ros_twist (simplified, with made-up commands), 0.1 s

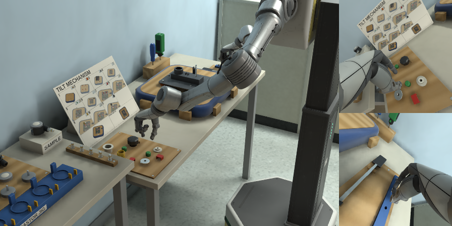R 524 -434 24, 1 0 -100, 100 1 1, 0, tips 18 42 122, 19 61 124, 7 47 74, -11 44 66. L 447 573 100, 0 0 -100, -100 -1 0, 15, tips 15 -29 134, 16 -72 135, 7 -47 80, -11 -43 71. Base. Camera -458 1999 1116, 43 -77 -48, -87 -49 0

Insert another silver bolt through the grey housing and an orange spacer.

right_twist: {linear: {x: 0.014, y: -0.003, z: 0.041}, angular: {x: 0.00, y: 0.00, z: 0.00}}
right_gripper: {position: 0.000}
right_thumb: {thumb_x: -0.007, thumb_y: 0.009, thumb_z: 0.006}
right_index: {index_x: 0.000, index_y: 0.000, index_z: 0.000}
right_middle: {middle_x: 0.000, middle_y: 0.001, middle_z: -0.019}
right_ring: {ring_x: 0.000, ring_y: 0.010, ring_z: -0.012}
left_twist: {linear: {x: 0.000, y: 0.000, z: 0.000}, angular: {x: 0.00, y: 0.00, z: 0.00}}
left_gripper: {position: 0.015}
left_thumb: {thumb_x: 0.000, thumb_y: 0.000, thumb_z: 0.000}
left_index: {index_x: 0.000, index_y: 0.000, index_z: 0.000}
left_middle: {middle_x: 0.000, middle_y: 0.000, middle_z: 0.000}
left_ring: {ring_x: 0.000, ring_y: 0.000, ring_z: 0.000}
cmd_vel: {linear: {x: 0.000, y: 0.000}, angular: {z: 0.00}}
